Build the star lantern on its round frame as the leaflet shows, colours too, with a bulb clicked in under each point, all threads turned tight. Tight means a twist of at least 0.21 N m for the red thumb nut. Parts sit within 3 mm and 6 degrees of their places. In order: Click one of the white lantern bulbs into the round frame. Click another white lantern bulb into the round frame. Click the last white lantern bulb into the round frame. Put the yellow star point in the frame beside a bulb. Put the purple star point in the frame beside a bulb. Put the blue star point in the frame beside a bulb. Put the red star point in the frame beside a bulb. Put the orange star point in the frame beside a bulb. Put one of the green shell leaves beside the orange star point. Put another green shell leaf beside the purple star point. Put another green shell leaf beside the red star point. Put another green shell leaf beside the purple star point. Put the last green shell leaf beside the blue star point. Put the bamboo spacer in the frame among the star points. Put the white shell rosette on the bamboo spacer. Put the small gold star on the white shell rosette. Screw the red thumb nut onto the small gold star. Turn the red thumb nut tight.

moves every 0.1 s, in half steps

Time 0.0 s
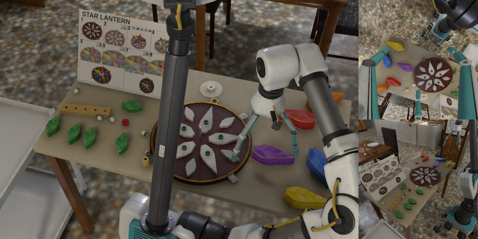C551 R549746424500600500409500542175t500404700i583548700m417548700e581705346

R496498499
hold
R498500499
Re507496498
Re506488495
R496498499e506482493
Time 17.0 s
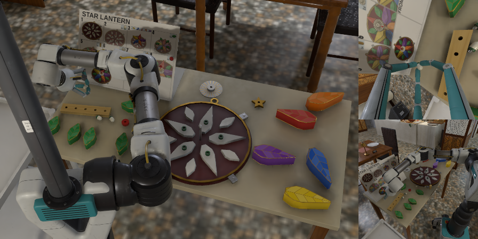C551 R397814546523580556455559434012t500490699i512505699m487505699e470737484

R654490433465518548500
R654492433463518547500i491499497e720524456
R651494435461518545500e707528437
R651494435462518543500m509498497e698526419
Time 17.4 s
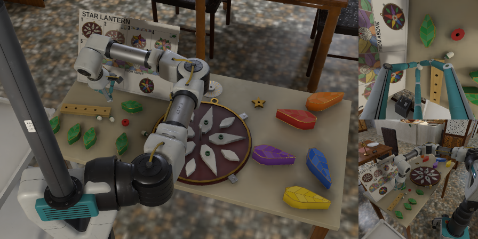C551 R421813534504592538436531430012t500490699i512505699m488506699e508740478

R651496435460520542500i491500497
R653496437458520542500
R653496437457520539500
R651496437457518539500m510499497
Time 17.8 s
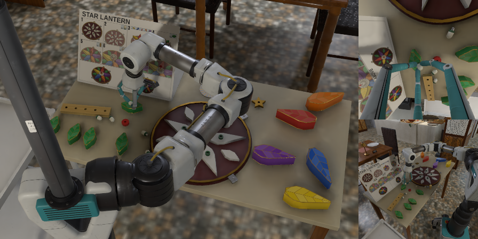C551 R448813521481597514424494436012t500490699i512506699m488506699e536745461

R651496437456518537500i491499498
R651498437456518537500
R651498437454518534500
R648500438455518532500
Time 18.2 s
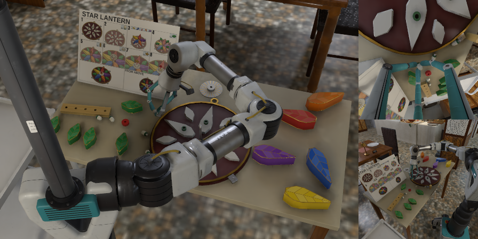C551 R472813509461592494422463449012t500490699i512506700m488506699e554748442

R641500440455516530500
R629502445458514527500i490499497
R594512457467510519500
R556522473479506513500
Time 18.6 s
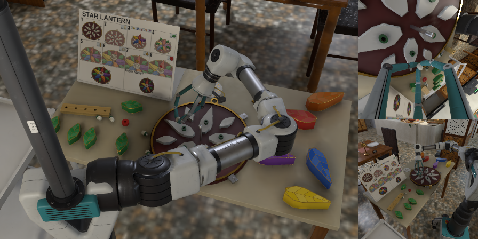C551 R493813499445581477426441467012t500490699i512506699m488506699e561748430

R521522485
hold
hold
hold
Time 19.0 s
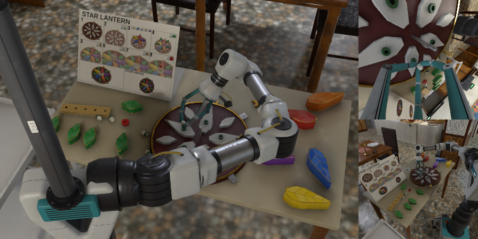C551 R496816497443578475428437471012t500490699i512506699m488506699e561750429

hold
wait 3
R500498500503500497500
R502500501506500495500
R502504501
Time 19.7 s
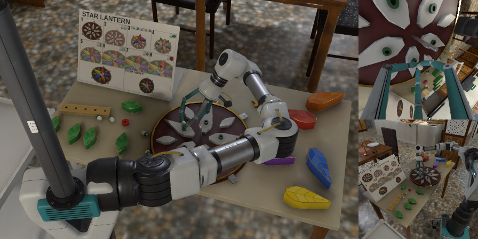C551 R496816497444579475427438470012t500490699i512506699m488506699e561749429

R501506498
R499510498
R499512498
R499514498
